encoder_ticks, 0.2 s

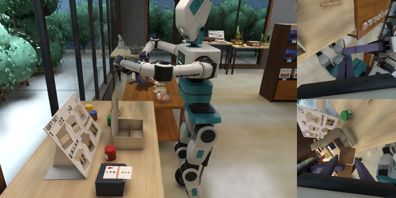R joints 104 45 -107 121 -68 30 -72, 394 27 254, 6 77 -64, -69 -43 -58, 67. L joints 95 35 -93 85 143 -89 33, 382 58 282, -55 -51 -66, -6 -77 64, 2. Torso joints 400. Base. Camera 446 1372 703, -6 -93 -37, -100 6 1
3231,2563,830,3425,1277,2394,1231,67,3133,2451,993,3015,3671,1038,2427,2,400,0,0,2048

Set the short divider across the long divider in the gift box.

3229,2565,831,3426,1278,2394,1228,82,3133,2452,993,3015,3671,1038,2428,0,400,0,0,2048
